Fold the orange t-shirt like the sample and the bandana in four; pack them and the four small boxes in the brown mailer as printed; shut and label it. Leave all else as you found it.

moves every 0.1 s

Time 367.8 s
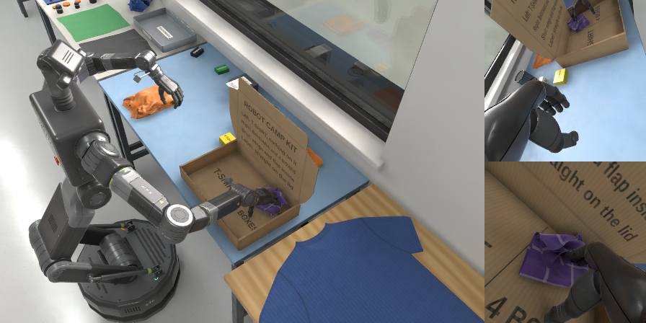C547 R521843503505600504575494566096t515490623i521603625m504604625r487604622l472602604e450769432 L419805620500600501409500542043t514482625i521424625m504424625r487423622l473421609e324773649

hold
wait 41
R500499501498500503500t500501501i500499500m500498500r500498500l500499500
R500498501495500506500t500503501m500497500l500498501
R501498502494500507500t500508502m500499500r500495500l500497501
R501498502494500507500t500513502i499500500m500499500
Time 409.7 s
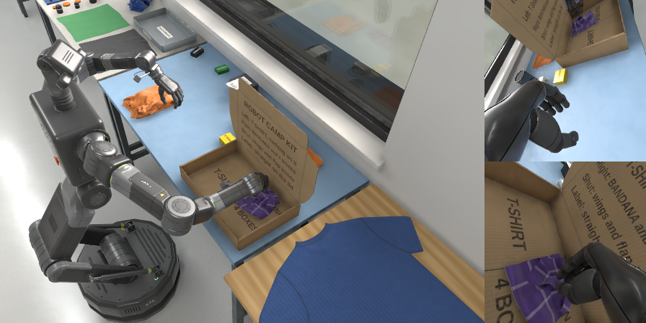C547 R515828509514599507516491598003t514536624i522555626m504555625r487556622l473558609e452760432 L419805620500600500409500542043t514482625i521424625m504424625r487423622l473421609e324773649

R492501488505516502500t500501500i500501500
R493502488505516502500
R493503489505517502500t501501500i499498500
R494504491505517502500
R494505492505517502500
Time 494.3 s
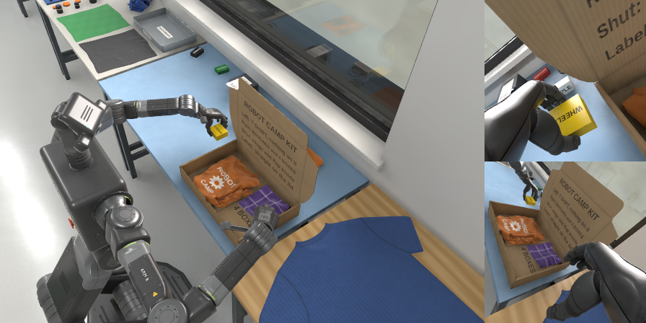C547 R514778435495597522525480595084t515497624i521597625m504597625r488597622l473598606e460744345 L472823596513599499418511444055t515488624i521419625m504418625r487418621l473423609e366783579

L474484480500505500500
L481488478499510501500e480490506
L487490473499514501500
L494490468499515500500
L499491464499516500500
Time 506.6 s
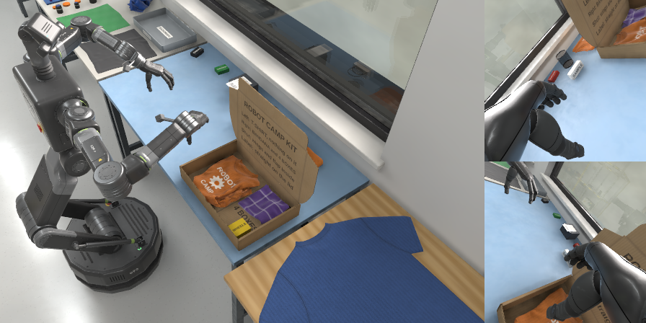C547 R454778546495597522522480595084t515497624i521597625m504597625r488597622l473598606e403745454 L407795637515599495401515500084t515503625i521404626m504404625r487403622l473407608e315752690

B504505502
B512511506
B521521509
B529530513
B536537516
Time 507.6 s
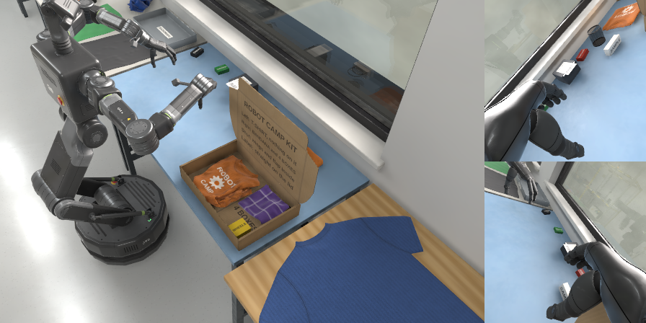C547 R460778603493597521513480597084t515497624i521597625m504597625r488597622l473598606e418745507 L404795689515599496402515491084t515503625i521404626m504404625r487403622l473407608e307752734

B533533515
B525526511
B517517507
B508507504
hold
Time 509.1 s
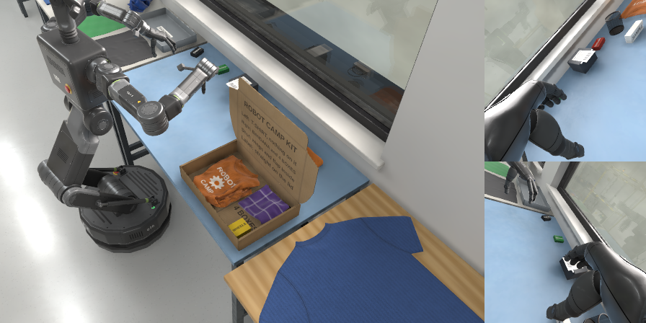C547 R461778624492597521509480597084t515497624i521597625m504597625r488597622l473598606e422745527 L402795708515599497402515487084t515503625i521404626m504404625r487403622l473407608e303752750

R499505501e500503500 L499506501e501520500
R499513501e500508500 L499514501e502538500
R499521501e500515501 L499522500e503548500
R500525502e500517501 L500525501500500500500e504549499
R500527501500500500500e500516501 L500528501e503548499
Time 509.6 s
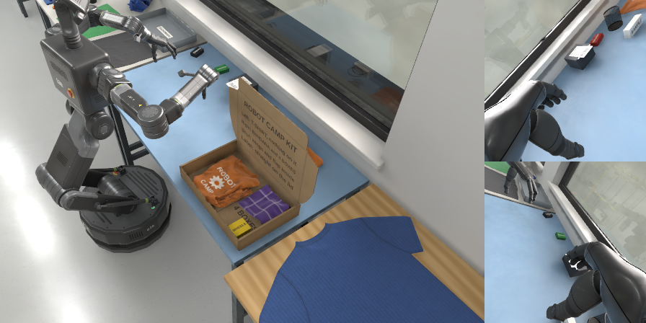C547 R461787624492597521509480598084t515497624i521597625m504597625r488597622l473598606e422750527 L402804708515599497402515487084t515503625i521404626m504404625r487403622l473406608e304771750

R499524501e499515501 L500525501e503542499
R499520501e499515501 L499521501e504537500
R499520501e499516501 L499520500e504536501
R499519500e499516501 L499520500e505535501
R499519500e499516501 L499520500e506536500
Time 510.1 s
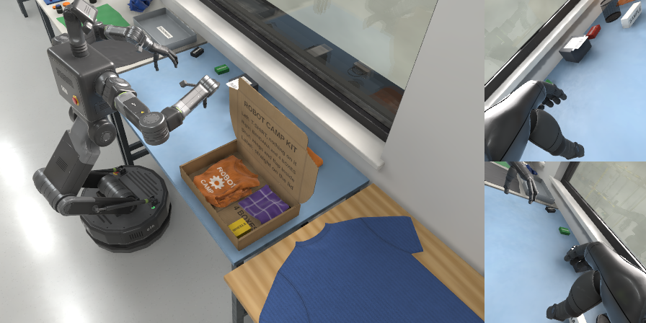C547 R461799625492597521509480598084t515497624i521597625m504597625r488597622l473598606e421758528 L402817708515599497402515487084t515503625i521404626m504404625r487403622l473406608e306791750

R499518500e498516501 L499518500e507538499
R499513500e498515501 L499513501e508535500
R498506500e498510500 L499506501e508527499
R498500500 L499500500e505514498
hold
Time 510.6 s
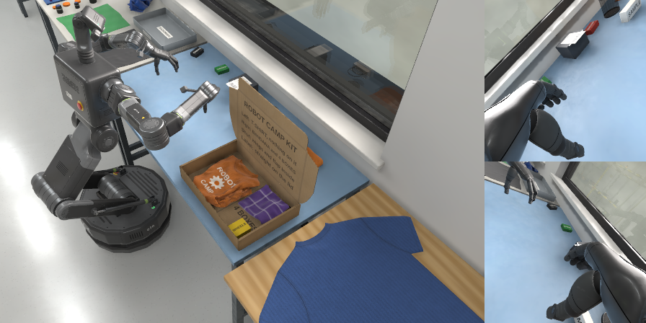C547 R461805624492597521509480597084t515497624i521597625m504597625r488597622l473598606e420765528 L402823708515599497402515487084t515503625i521404626m504404625r487403622l473406608e310807749

hold
hold
R499500502 Lt500501500i500499500m500499500l499496498
R498499509500501500500 L498500505500499500500
R496499517500503499500t500499500r500501500 L497499509500497500500i500499500m500499500r500499500l499495498
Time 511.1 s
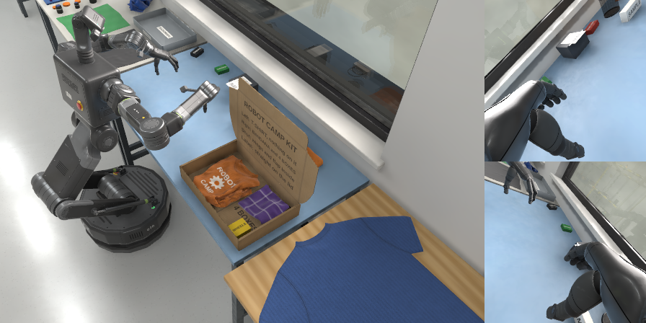C547 R460805626492597521510480597084t515497624i521597625m504597625r488597622l473598606e421765528 L402823709515599497402515487085t515504624i521403625m504403625r487403622l473406607e309807749

R494500526500506499500 L496498514500496500500
R492500533501508499500i500501500m500501500l500501500 L496497518500495500500t500501500i500499500m500499500
R492500540501509499500 L496497522501493500500
R492501544501509498500r500501500 L495497524501492500500t500501500m500499500r500499500
R492502545501509498500 L495497524500493500500m500499500l500499500
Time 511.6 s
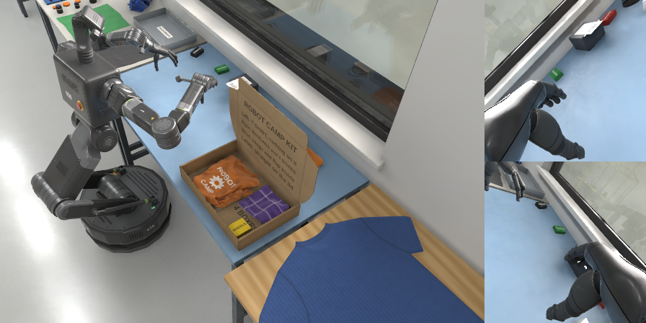C547 R457806644497597523522479595086t515496624i521598625m504598625r488598622l473597606e432772536 L400821719515599500404515476088t515505624i521402625m504402625r487402622l472402605e305805750

R492503545501510498500t500499500m500501500l499502499 L495497524500493500500t500501500i500499500m500499500r500498500
R493502545501510499500 L495496524501492500500m500499500
R493502545501510498500i500501500r500501500 L494496525501492500500t500501500m500499500l500498499
R494503544501510498500 L494496525501492500500m500499500
R494504544501510498500t500499500m500501500l500503499 L494496524501493500500t500501500i500499500m500498500r501499500
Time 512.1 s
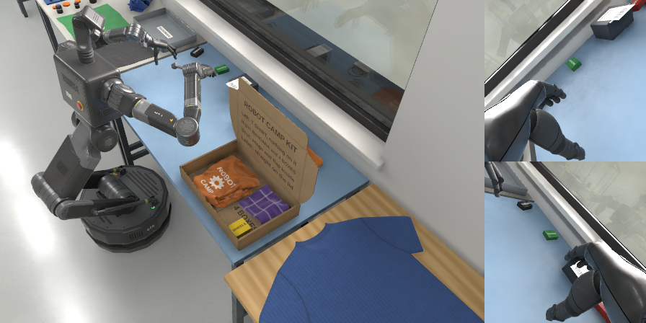C547 R454808668503597524539477589088t515495624i521599625m504598625r488599622l472597606e447791560 L398820732515599503408515463090t515506624i521401625m504401625r487400622l472401605e300803751

R494504543500510498500 L494496524501493500500m500499500l500498499
R494505543500510498500r500501500 L495496524500492500500t500501500i500499500m500499500r500499500
R494505543500511498500e508513556 L495496524500492500500r500499500
R495506543500513498500e505510556 L494496523501493500500t500501500i500499500m500499500r500499500
R496508543500513498500 L494496523501493500500r500499500l500499500
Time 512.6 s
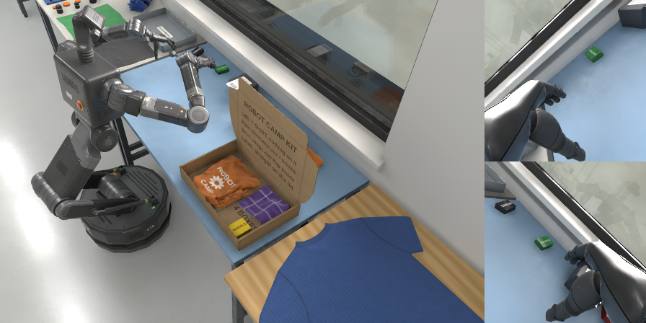C547 R452811692510597523556476579090t514494624i521599625m504599625r488600622l472599605e453800590 L395818745514599505414515451093t515508624i521399625m504399626r488399622l472399604e296802752

R497511542499513499500i500501500m500501500 L495496523501492501500m500498500r500499500
R497513542499514499500 L495496523501492501500m500499500
R498514542499514498500 L495496523501492500500t500501500i500499500m500499500r500499500l500498499e496494502
R498516542499514498500 L495496523501492500500r500499500
R499517541499513498500t501499500r500501500l500501500 L495496523501493500500m500499500r500499500
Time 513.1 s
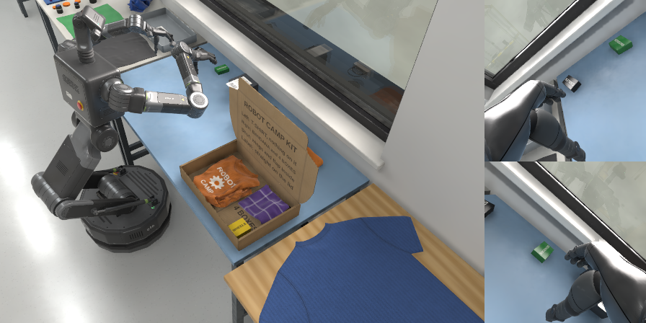C547 R451819715517597517574476563091t514494624i521600625m504600625r488600622l472600605e448804619 L392817758512599509422515439096t515509624i522397625m504398626r488397622l472399604e294799753

R500516537499512499500 L496496521500494500500r500499500
R500515533500511499500 L496496518500494500500
R500512525500509499500 L497497514501495500500
R501509517500506499500 L498497509501496500500
R501504508500503499500 L499498504
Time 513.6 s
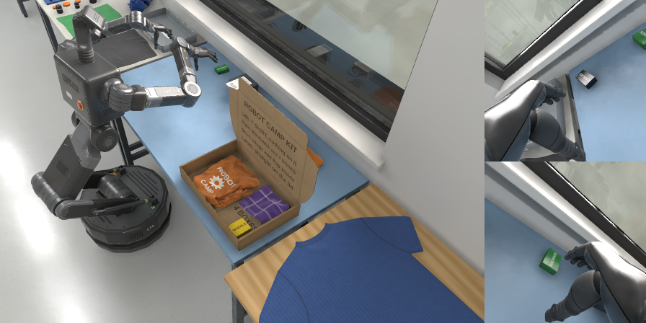C547 R451826731521597512584475549092t515493624i521600625m504600625r488601622l472599605e438805637 L391816768511599510429515431096t515509624i522397625m504397626r488396622l472398604e293798753

R501501501
hold
hold
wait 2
R501499498 L500498498
R501499497 L501498497
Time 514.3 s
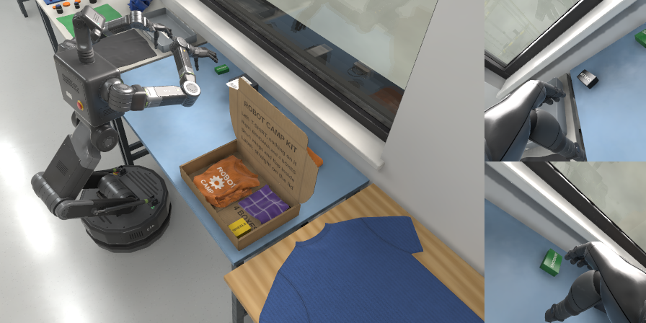C547 R452827732522597512584475549092t515493624i521600625m504600625r488601622l472599605e438805638 L391816768511599510429515431096t515509624i522397625m504397626r488396622l472398604e293798753

hold
hold
hold
R502503501e500497501
R504507504500500501500
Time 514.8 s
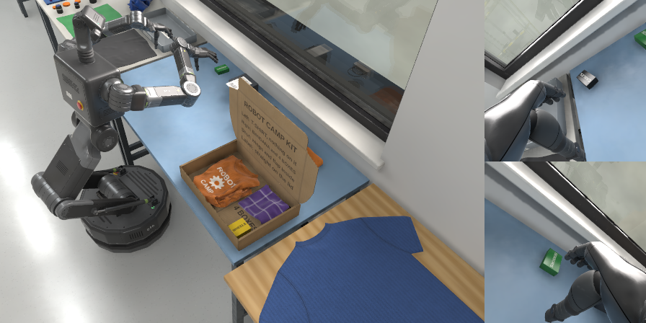C547 R452827732522597512584475549092t515493624i521600625m504600625r488601622l472599605e438805638 L391815768511599510429515431096t515509624i522397625m504397626r488396622l472398604e294798753

R507511508
R509514510501500502500
R512515512
R514514512501499501500
R515513512501499502500
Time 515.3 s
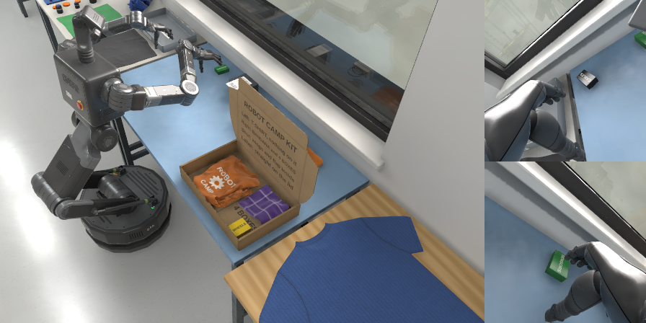C547 R457835738519597513584477549092t515493624i521600625m504600625r488601622l472599605e435806641 L391816768511599510429515431096t515509624i522397625m504397626r488396622l472398604e294798753

R517511513501499502500
R521508514501499502500
R523505513500500503500
R522504511500500503500
R518505509499500504500t500502500i500499500m500499500r500499500
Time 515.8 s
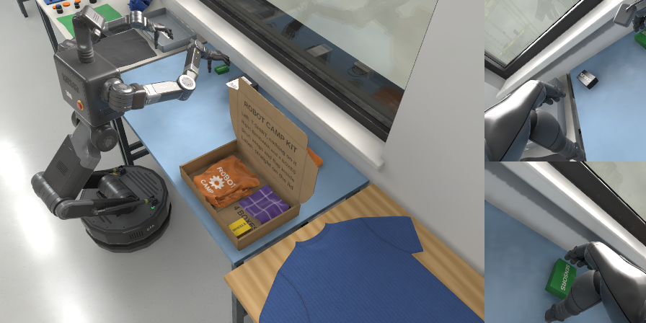C547 R468840746513598513585482550092t515493624i521600625m504600625r488601622l472599605e431803648 L391816768511599510429515431096t515509624i522397625m504397626r488396622l472398604e294798753

R513505506498500505500t500501500
R508505503498500506500t500501500l500501500
R504504501498500505500
R502503499498500504500
R500501499
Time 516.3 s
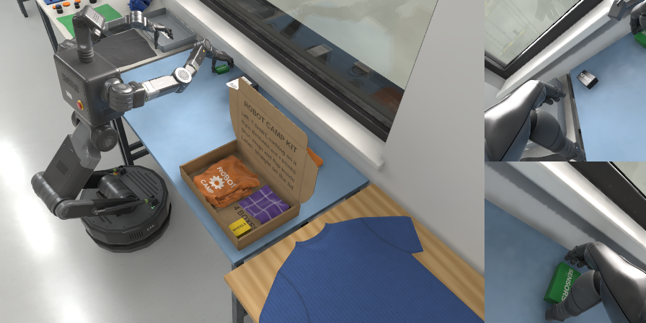C547 R472844748504600508586493551089t515495624i521599625m504599625r488600622l472599605e426797655 L391816768511599510429515431096t515509624i522397625m504397626r488396622l472398604e294798753

hold
hold
hold
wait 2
R500498497
hold
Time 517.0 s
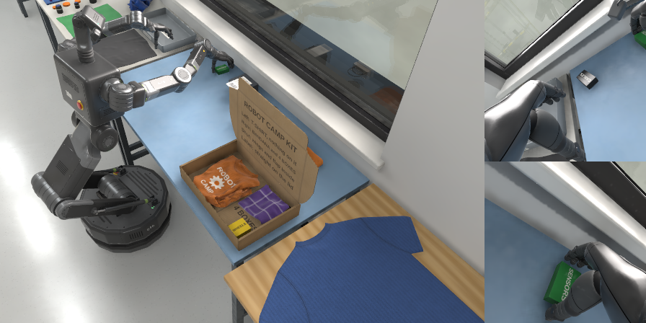C547 R472844748504600508586493551089t515495624i521599625m504599625r488600622l472599605e426797655 L391816768511599510429515431096t515509624i522397625m504397626r488396622l472398604e294798753

hold
hold
Rt500505500i500495500m500495500r500496500l500499501
hold
Rt500504500i500496500m500495500r500496500l500497501
Rt500504500m500498500r500497500l500497502
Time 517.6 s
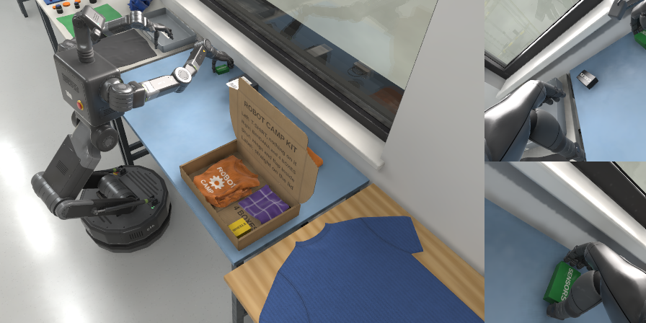C547 R472844748504600508586493551079t515500625i521594625m504594625r488596622l473595607e426798654 L391816768511599510429515431096t515509624i522397625m504397626r488396622l472398604e294798753

Rt500502500i500498500m500498500r500499500
Rt500506500i500493500m500493500r500494500l500495502
Rt500503500i500499500m500498500r500493500l500493502
Rt500508500i500498500m500498500r500493500l500495502
Rt499501500i501498500m500498500r500499500l500497500
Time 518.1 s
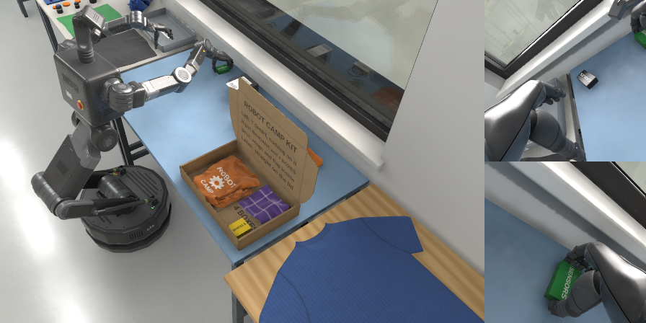C547 R472844748504600508586493551068t516506625i521590625m504590625r488588622l472589609e426798654 L391816768511599510429515431096t515509624i522397625m504397626r488396622l472398604e294798753

Ri500496500m500495500l500497500
Rt499498500i500495500m500495500
Rt500504500i500499500m499500500
Rt501512500i500498500m499500500r500499500
Rt501519499i500495500m500499500
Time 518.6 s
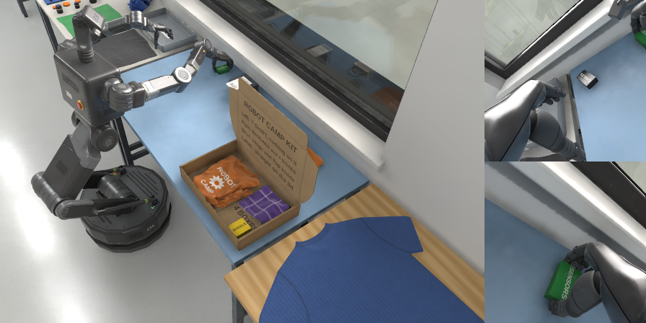C547 R472844748504600508586493551066t515507625i521588625m504588625r488589622l473586609e426798654 L391816768511599510429515431096t515509624i522397625m504397626r488396622l472398604e294798753

Rt501518499i500492500m501496500r500498500
Rt501517499i500489500m501493499l500499500
Rt500517499i500488500m500492499l500498500
hold
Rr500498500
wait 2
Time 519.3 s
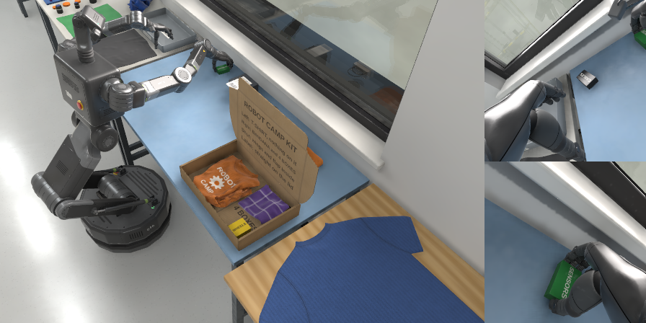C547 R472844748504600508586493551064t515508625i521587625m504587625r488588622l473584609e426798654 L391816768511599510429515431096t515509624i522397625m504397626r488396622l472398604e294798753

R495495495
R489490490
R485487484e517508481
R481485478
R479484472 L504499499
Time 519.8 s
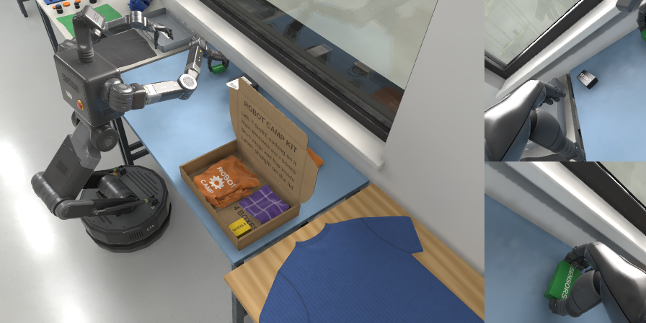C547 R465838740504600508586492550064t515508625i521587625m504587625r488588622l473584609e433801646 L391816768511599510429515431096t515509624i522397625m504397626r488396622l472398604e294798753

R479483467 L509501499501498499500
R482483465499497501500 L515503500501497499500
R484481465499493501500 L520506500500497499500
R488479464499491501500e518499467 L523507501500496498500
R490478463500489501500e518496466 L524508502501495498500
